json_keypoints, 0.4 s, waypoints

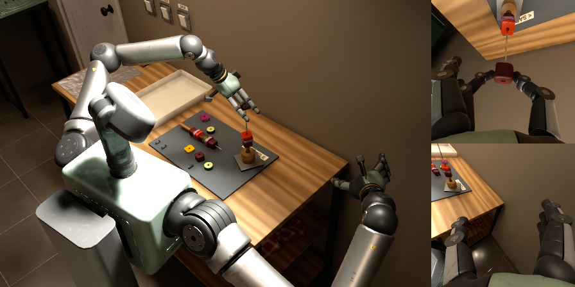R 528 -426 317, 77 48 -42, 62 -72 33, 126, tips 0 -75 145, 23 74 147, 0 74 147, -23 74 147. L 648 56 312, 39 -33 -86, 60 80 -3, 29, tips 0 25 145, 23 -78 145, 0 -22 146, -23 -82 144. Base. Camera -375 -690 1249, 56 50 -66, 60 -80 -9
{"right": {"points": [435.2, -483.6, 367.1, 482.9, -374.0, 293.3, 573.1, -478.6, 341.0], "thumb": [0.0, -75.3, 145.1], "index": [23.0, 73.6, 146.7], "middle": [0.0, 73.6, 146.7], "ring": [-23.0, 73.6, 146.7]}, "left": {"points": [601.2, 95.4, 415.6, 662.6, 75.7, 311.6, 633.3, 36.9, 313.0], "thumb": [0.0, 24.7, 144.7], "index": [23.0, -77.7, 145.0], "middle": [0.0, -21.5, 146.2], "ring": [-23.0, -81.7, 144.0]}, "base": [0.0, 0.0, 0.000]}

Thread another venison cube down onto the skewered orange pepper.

{"right": {"points": [435.2, -483.6, 367.1, 483.0, -374.1, 293.1, 573.2, -478.6, 341.0]}, "left": {"points": [601.4, 96.0, 362.1, 658.4, 70.4, 258.2, 638.1, 43.4, 259.3], "thumb": [0.0, 19.2, 143.4], "index": [23.0, -77.8, 144.9], "middle": [0.0, -12.8, 143.8], "ring": [-23.0, -81.4, 144.1]}}
